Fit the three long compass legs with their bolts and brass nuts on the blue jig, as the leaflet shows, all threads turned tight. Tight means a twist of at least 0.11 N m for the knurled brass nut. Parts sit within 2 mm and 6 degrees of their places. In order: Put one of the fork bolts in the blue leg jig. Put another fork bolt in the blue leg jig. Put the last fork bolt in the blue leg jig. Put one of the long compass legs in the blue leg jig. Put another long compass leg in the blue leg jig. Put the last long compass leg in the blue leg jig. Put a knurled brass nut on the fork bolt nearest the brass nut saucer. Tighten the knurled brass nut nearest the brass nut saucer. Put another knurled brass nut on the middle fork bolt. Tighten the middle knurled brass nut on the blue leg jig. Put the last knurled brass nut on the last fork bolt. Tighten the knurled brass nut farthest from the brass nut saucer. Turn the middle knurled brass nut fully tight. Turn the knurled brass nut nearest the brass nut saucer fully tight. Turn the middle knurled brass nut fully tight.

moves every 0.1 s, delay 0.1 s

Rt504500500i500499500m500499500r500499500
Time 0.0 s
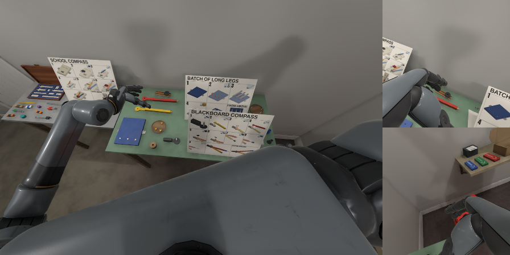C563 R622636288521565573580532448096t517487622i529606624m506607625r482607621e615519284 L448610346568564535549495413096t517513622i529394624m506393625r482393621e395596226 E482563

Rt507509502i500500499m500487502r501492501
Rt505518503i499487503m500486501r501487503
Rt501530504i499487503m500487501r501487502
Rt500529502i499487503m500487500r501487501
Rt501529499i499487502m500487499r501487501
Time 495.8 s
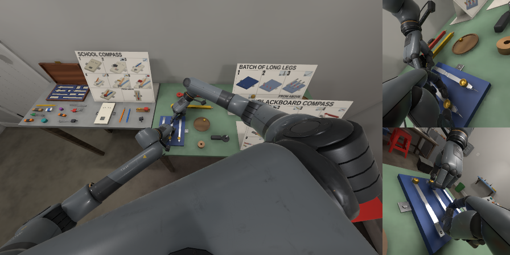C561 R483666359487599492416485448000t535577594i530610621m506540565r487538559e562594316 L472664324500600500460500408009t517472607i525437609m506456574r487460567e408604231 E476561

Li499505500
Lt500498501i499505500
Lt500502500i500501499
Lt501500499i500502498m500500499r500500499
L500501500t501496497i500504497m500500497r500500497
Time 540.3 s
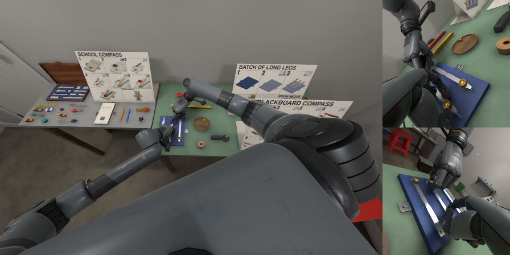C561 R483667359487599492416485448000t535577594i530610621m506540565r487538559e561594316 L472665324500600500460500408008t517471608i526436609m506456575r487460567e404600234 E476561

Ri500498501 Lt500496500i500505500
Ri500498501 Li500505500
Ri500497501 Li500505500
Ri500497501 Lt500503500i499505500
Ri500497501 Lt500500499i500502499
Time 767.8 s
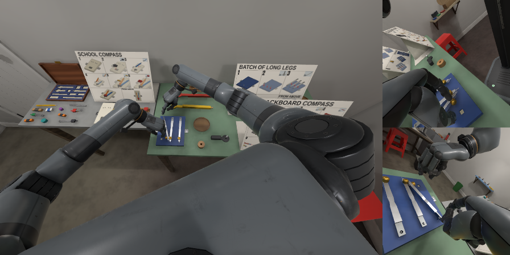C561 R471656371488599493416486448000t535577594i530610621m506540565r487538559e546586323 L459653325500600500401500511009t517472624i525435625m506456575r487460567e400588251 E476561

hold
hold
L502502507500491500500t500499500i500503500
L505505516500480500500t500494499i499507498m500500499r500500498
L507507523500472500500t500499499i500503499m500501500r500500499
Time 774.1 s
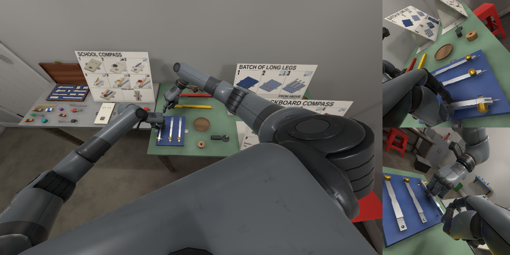C561 R472656372488599493416486448000t535577594i530610621m506540565r487538559e546586323 L458663340500600500407500463000t516463623i524445625m506455564r486457557e406593252 E476561

L500500500500499500500
L500501500500498500500
hold
L500502499
hold
L500501500
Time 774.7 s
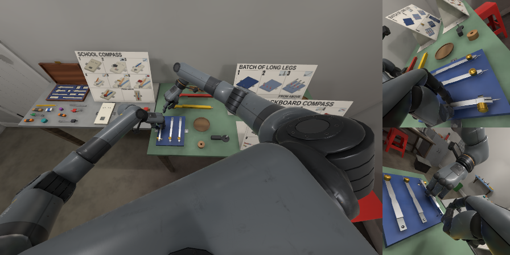C561 R472656372488599493416486448000t535577594i530610621m506540565r487538559e546586323 L457663340500600500408500462000t516463623i524445625m506455564r486457557e406594251 E476561

L500500500
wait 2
Lt502493498i499506498
Lt499500500i500501500
Lt500501500i500499500
Lt500501500i500498500
Lt501502500i500498500
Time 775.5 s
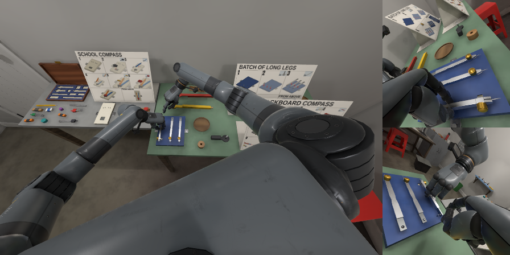C561 R472656372488599493416486448000t535577594i530610621m506540565r487538559e546586323 L457664340500600500408500462000t515465624i524444625m506455564r486457557e406594252 E476561

Lt501502500i500497500
Lt501508500i501491500m500501504r500501504
Lt501507500i501490500m500500506r500501505
Lt501504500i501491500m500500506r500501505
Li500494500m500500506r500501505
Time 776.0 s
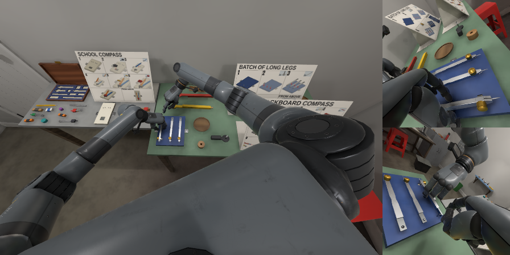C561 R472656372488599493416486448000t535577594i530610621m506540565r487538559e546586323 L457664340500600500408500462011t516473624i525435625m506455568r487458561e406594252 E476561

L500498500m500501505r500501505
L500495500i500499500
L500491499i500503500
L500486498i500504500m500500501
L501484492500501500500
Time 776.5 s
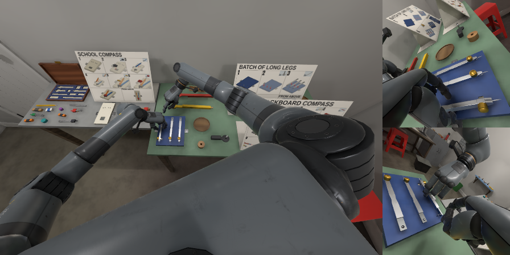C561 R472656372488599493416486448000t535577594i530610621m506540565r487538559e546586323 L457660339500600500408500462011t517473624i525433625m506456574r487459566e404593251 E476561

L503484481500503500500i500502500
R499500498 L504489474500503500500
R498500495 L504494472500503500500e486497482
R496503489 L503498475499503500500
R494507483 L502499483499503500500
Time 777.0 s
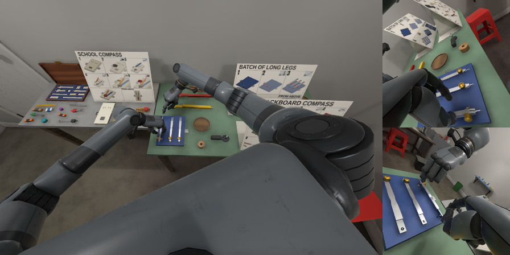C561 R471656370488599493416486448000t535577594i530610621m506540565r487538559e547587323 L459655327500600501406500466010t517473624i525435625m506456575r487459566e398591242 E476561

R493510480e510508494 L502500491
R494513482500500501500 L501500496
R495513486
R497510491
R498506496
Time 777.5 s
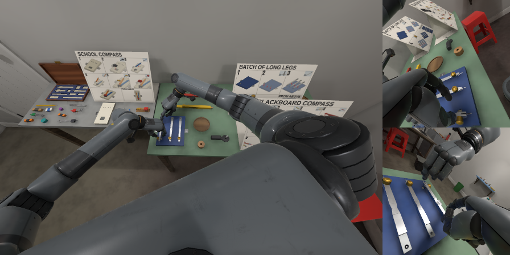C561 R468662361488599493416486448000t535577594i530610621m506540565r487538559e550590320 L459655324500600500405500468010t517473624i525435625m506456575r487459566e397591241 E476561

hold
hold
hold
R502501500
R504502500
R503503500
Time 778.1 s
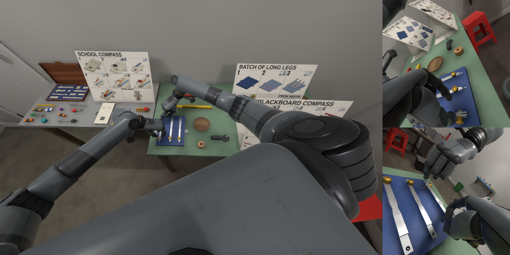C561 R468663361488599493416486448000t535577594i530610621m506540565r487538559e550591319 L459655324500600500405500468010t517473624i525435625m506456575r487459566e397591241 E476561

R501503500
R500503500
R500502500 L500500500
R501501500
R503500500
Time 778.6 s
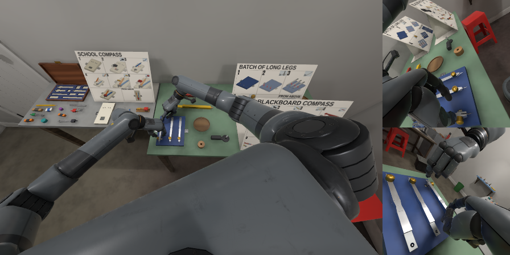C561 R469665361488599493416486448000t535577594i530610621m506540565r487538559e550592319 L459655324500600500405500468010t517473624i525435625m506456575r487459566e397591241 E476561

R504500499
R503500499
R503500500
R503500500
hold
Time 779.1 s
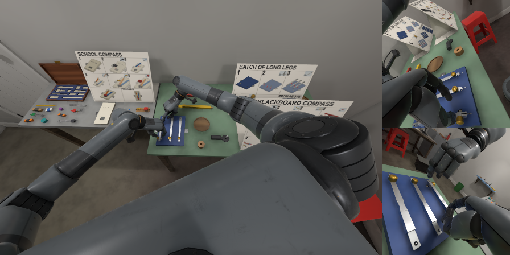C561 R470665361488599493416486448000t535577594i530610621m506540565r487538559e551592318 L459655325500600500405500468010t517473624i525435625m506456575r487459566e397591241 E476561

hold
hold
R498498500
R496498500
R495498500
R495500500
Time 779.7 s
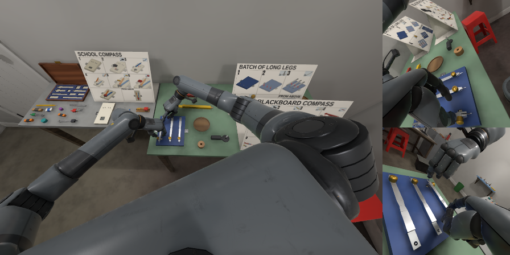C561 R470664361488599493416486448000t535577594i530610621m506540565r487538559e550592319 L459655325500600500405500468010t517473624i525435625m506456575r487459566e397591241 E476561

R497501500
R499502500
R500503500
R500503500
hold
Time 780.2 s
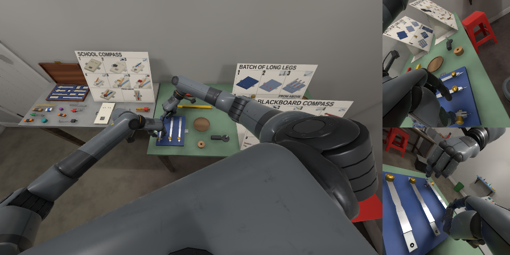C561 R469665361488599493416485448000t535577594i530611620m506540565r487538559e549592319 L459655325500600500405500468010t517473624i525435625m506456575r487459566e397591241 E476561

hold
R501501500
R502501500i500498501
R503501500
R503501499
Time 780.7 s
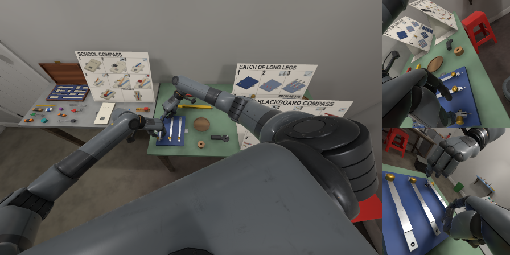C561 R469665361487599492416485448000t535577594i530611620m506540565r487538559e549592319 L459655325500600500405500468010t517473624i525435625m506456575r487459566e397591241 E476561

R503501499i500497501
R503501500
hold
hold
Ri500498501
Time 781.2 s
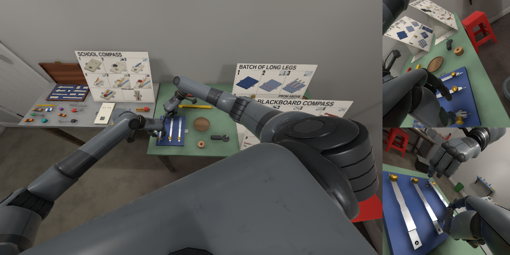C561 R470665361487599492416485448000t535577594i530610621m506540565r487538559e550592318 L459655325500600500405500468010t517473624i525435625m506456575r487459566e397591241 E476561

hold
R500500500
R500496500
R501492501
R501489504i500500499
R501487507i500501499 L500500500
R501485514 L499501502501501498500
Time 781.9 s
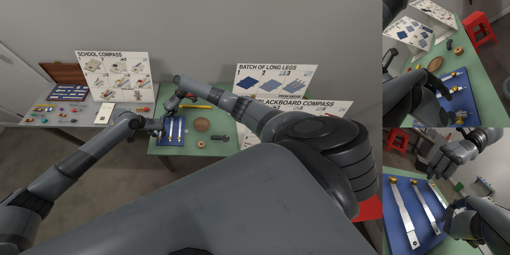C561 R471662362488599493416486448000t535577594i529608621m506540565r487538559e552591319 L459655325500600500405500468010t517473624i525435625m506456575r487459566e397591241 E476561

R503485521 L497502506501502496500
R503488523i500501500 L493504512501503494500
R503493520 L491505518502504491500
R502497512 L489506521503505489500
R501499505 L489506521504505488500
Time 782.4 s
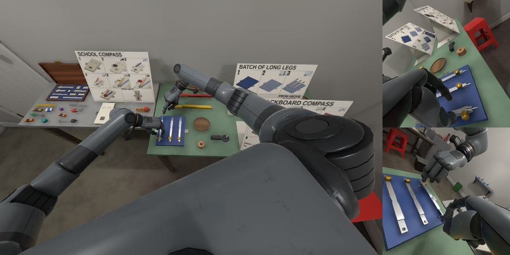C561 R472656371487599493416485448000t535577594i530610620m506540565r487538559e546586323 L457656330509600502404509472010t517473624i525435625m506456575r487459566e399592243 E476561

L491507517503504490500
L495508511502502494500
R500500499 L498507505
L499505501
L499502499500500500500
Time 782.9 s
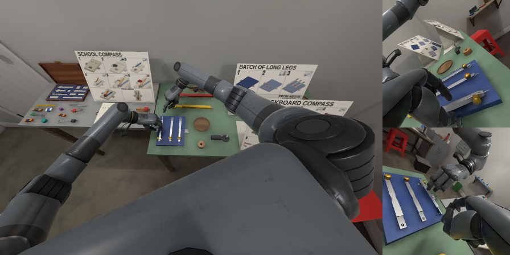C561 R472656372488599493416486448000t535577594i530610620m506540565r487538559e545585323 L454660337523597505405524479010t517473624i525435625m506456575r487459566e404593250 E476561

hold
L500500500
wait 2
L500501500
L499502500
L499503500
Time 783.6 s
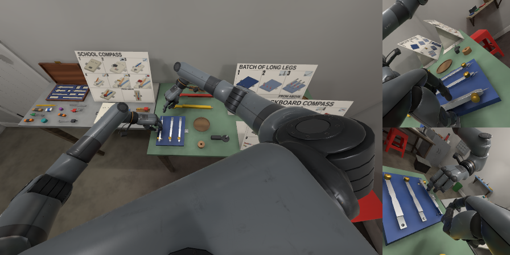C561 R472656373488599493416486448000t535577594i530610620m506540565r487538559e545585324 L454661337524597505405524479010t517473624i525435625m506456575r487459566e404594250 E476561

L500503500
hold
L500502499
L501501499
L502501500
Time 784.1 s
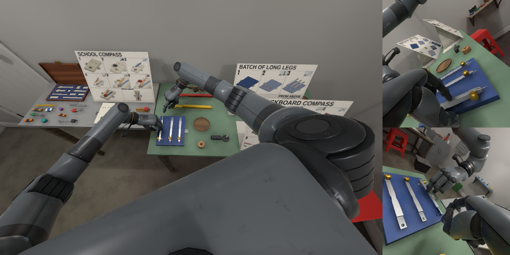C561 R472656373488599493416486448000t535577594i530610620m506540565r487538559e545585324 L454662337524597505405524479010t517473624i525435625m506456575r487459566e405594250 E476561

L502501500
L502500500
hold
hold
hold
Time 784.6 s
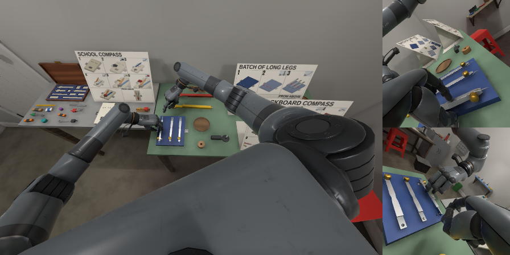C561 R472656373488599493416486448000t535577594i530610620m506540565r487538559e545585324 L455662337524597505405524479010t517473624i525435625m506456575r487459566e405594250 E476561

L499500500
L498499500
L498500500
L499501500
L500502500
L501502500
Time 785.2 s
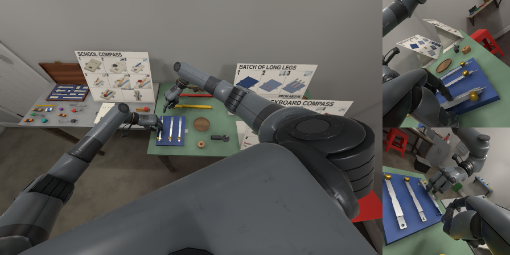C561 R472656373488599493416486448000t535577594i530610620m506540565r487538559e545585324 L454662337524597505405524479011t517473624i525435625m506456575r487459566e405594250 E476561

L502501500500500503500
L503501500499500506500
L504501500498500508500
L505501500498500509500
L504500500498500509500
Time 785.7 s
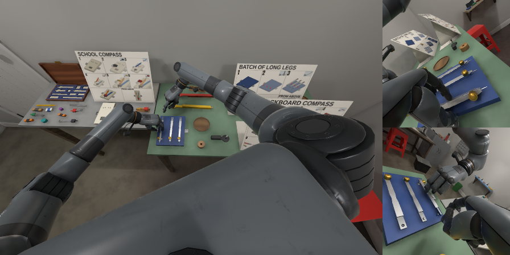C561 R472656373488599493416486448000t535577594i530610620m506540565r487538559e545585324 L455662337515599504404516478011t517473624i525435625m506456575r487459566e405593251 E476561

L503500500498500509500
L502501500
Li500502500
L500500500
L500499500500500500500i500501500
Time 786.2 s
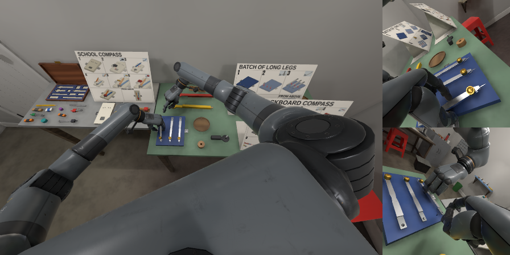C561 R472656373488599493416486448000t535577594i530610620m506540565r487538559e545585324 L456663337506600502403506478010t517473624i525436625m506456575r487459566e405592253 E476561

hold
Lt500497500i500502500
R501499502 L501497500t500495499i499505499
R501499505 L501495501500499501500t500491498i499509498m500500497r500500498
R501498506 L501495505499494502500t500499500i500500499m500500501r500500501
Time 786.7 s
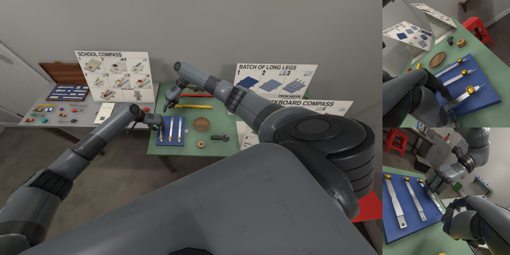C561 R473656374488599493416486448000t535577594i530610620m506540565r487538559e544584324 L456661337505600501403505477003t517468623i525441624m506456574r487459566e404591253 E476561

R502499505 L502497509499488502500t500502501i500497501m500500501e498497501
L503499511499485503500t500504501
R501499501 L502501510499486503500
L502504506500491502500
L500506502
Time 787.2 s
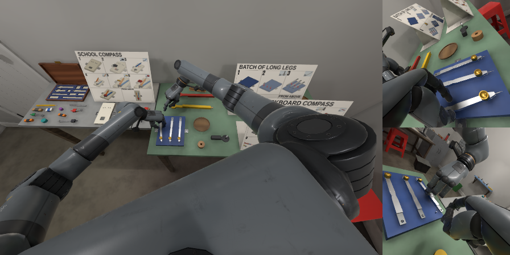C561 R473655375488599493416486448000t535577594i530610620m506540565r487538559e543583324 L457661342501600500409500458006t517470624i525438625m506456575r487459567e404591253 E476561

L500507499
L500506499
L500504500
hold
Li500499500
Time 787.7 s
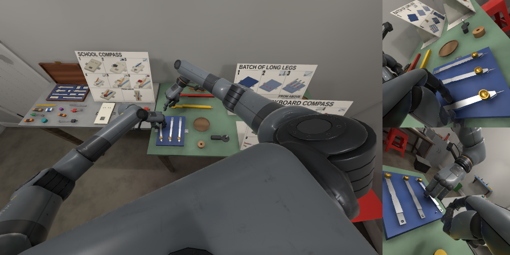C561 R473655375488599493416486448000t535577594i530610620m506540565r487538559e543583325 L457664342500600500410500457006t517470624i525438625m506456575r487459567e405592253 E476561

hold
Lt500496500i500503500
L498502499501500496500t500494500i500504500
L497502499501500493500t500499500i500505500
L498502499501500494500i499505500
Li500505500
Lt501498500
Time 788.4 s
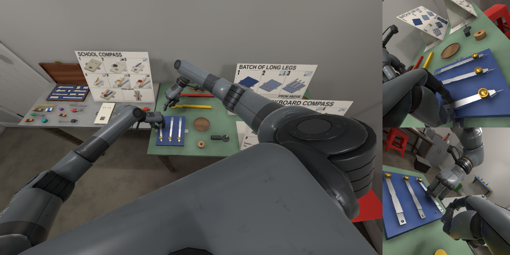C561 R473655375488599493416486448000t535577594i530610620m506540565r487538559e543583325 L457664342508600502410508457002t516469624i524443625m506456575r487459567e405593252 E476561

Lt501494499i500504498m500500499r500500499
Lt501490497i499507496m500500497r500500497
Lt501489497i499508496
Lt501489497m500500497r500500497
Lm500500497r500500497
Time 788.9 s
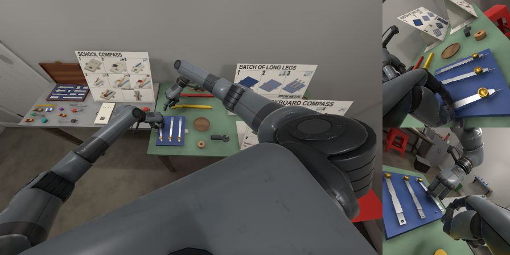C561 R473655375488599493416486448000t535577594i530610620m506540565r487538559e543583325 L457664342507600502410508457000t516467624i524446624m506456572r487459564e405593252 E476561

Lm500500497r500500497
Lm500500497r500500497
L500501500
Lt502490497m500500497r500500497
hold
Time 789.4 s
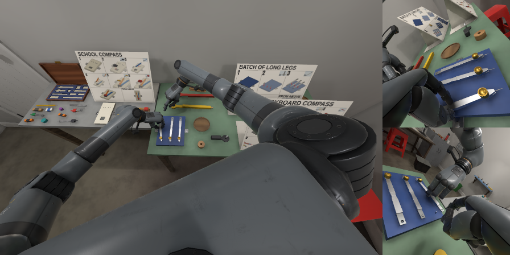C561 R473655375488599493416486448000t535577594i530610620m506540565r487538559e543583325 L456664342507600502410507457000t516467624i524446624m506456568r487459560e405593252 E476561

Lm500500497r500499498
L501500500
L502499500500501500500
L502499500500502500500m500499498r500499499
R500500500 L503498501500504499500
L504497501500505499500
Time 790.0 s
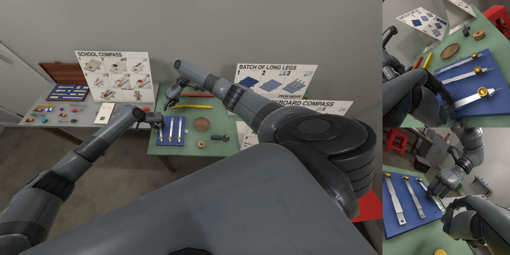C561 R473655375488599493416486448000t535577594i530610620m506540565r487538559e543583324 L457664342507600501409507459001t516467624i524446624m506455563r486458557e406593252 E476561

L506496501500506499500
L507496501500507500500
hold
L505497500500502499500
hold
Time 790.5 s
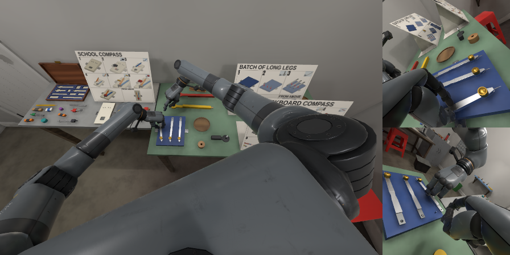C561 R473655375488599493416486448000t535577594i530610620m506540565r487538559e543583324 L458663342507600500406507467002t515470624i524449623m506455563r486458557e407592255 E476561

hold
L501498501
L499499501t502490498i500500499m500501503r500500502
L499499501t502496499i501493501m500502507r500502506
L499499500500499501500t501500500i501489502m500499508r500502508
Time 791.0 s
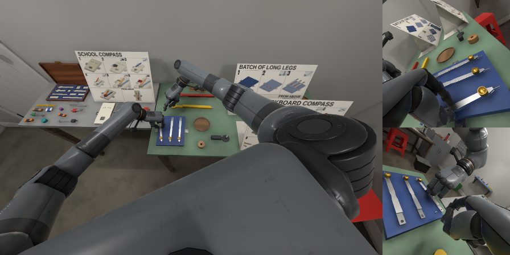C561 R473655375488599493416486448000t535577594i530610620m506540565r487538559e543583325 L457663342508600500406508467001t516469624i524446623m506456566r487458559e407592255 E476561

L499498500500493503500t501501500i501489502m500500509r500501506
L499497500500487505500i501494501r500500504
L502498499500492504500
R499500499 L504500499500500502500
L506501501500504500500
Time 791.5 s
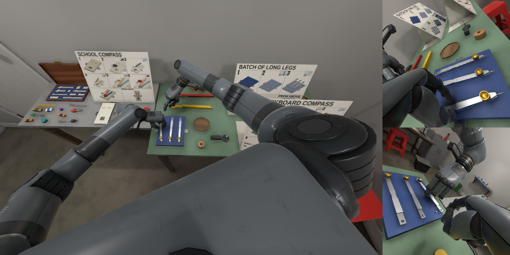C561 R473655375488599493416486448000t535577594i530610620m506540565r487538559e543583325 L458663342502600501410502457007t517470624i525437625m506456575r487459566e405592253 E476561

L506501501500506500500
L504501500500506500500
R501499500 L504500500500505500500
L500500500t500500499
L496500500
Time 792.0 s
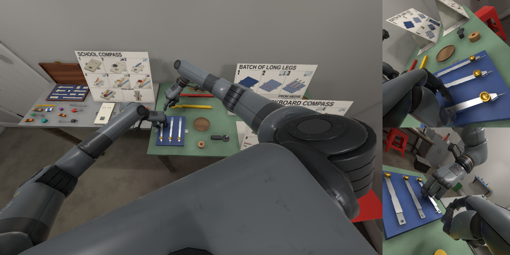C561 R473655375488599493416486448000t535577594i530610620m506540565r487538559e543583324 L460663342502600501406502465007t517470624i525437625m506456575r487459566e407592256 E476561

L496502500
hold
L500502499
hold
L500501500
Lt500500501
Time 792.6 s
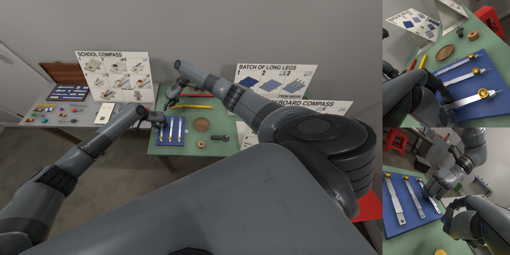C561 R473655375488599493416486448000t535577594i530610620m506540565r487538559e543583325 L459664342502600501406502465007t517470623i525437625m506456575r487459566e407592255 E476561

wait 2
Lt500498500i500502500
Lt500494500i500505500
hold
Lt500494500i500505500
Lt500494500i499505500
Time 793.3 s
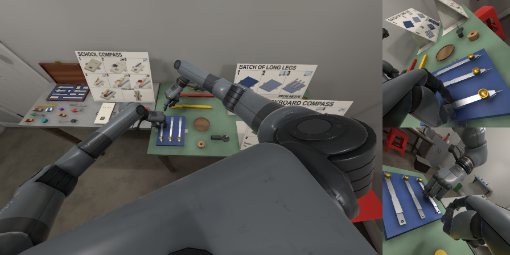C561 R473655375488599493416486448000t535577594i530610620m506540565r487538559e543583325 L459663342502600500406502465002t517467624i525441625m506456575r487459566e407592256 E476561

Lt500493499i499505500
Lt500497499i500502499
Lt501493498i500505498m500500499
Lt501490496i499509496m500500497r500500497
Lt501489496i499510496
Lm500500497r500500497
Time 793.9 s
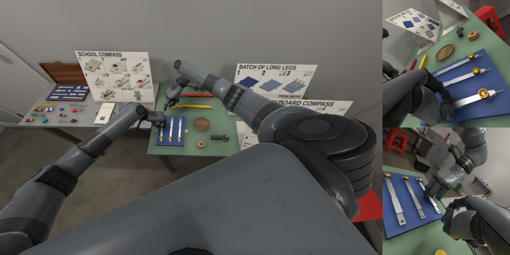C561 R473655375488599493416486448000t535577594i530610620m506540565r487538559e543584325 L459664342502600500406502465000t516464624i524444625m506456573r487459564e407592256 E476561

Lm500500497r500500497
Lt502489497m500500497
Lm500500497r500500497
hold
Lm500500497r500499497
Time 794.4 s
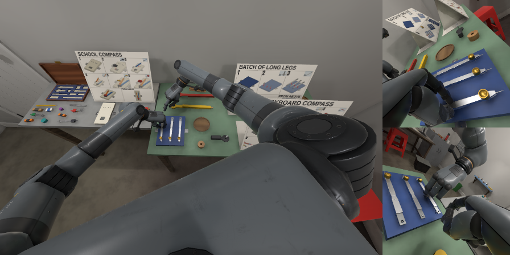C561 R473655375488599493416486448000t535577594i530610620m506540565r487538559e543583325 L459664342502600500406502465000t516464624i524444625m506456568r487459560e407592256 E476561

L500501500
L500500500m500500497r500499498
L500499500
L500498500
L500497500t502490497m500499498r500499499
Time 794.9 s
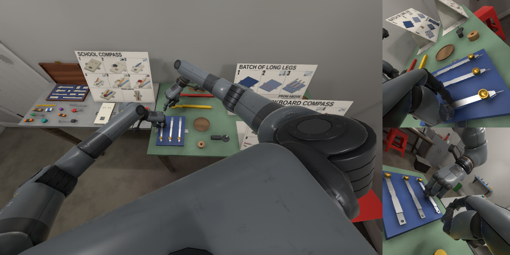C561 R473655375488599493416486448000t535577594i530610620m506540565r487538559e543583324 L459663342502600500406502465000t516463624i524443625m506456565r487458557e407592255 E476561

L500496500
hold
hold
hold
hold
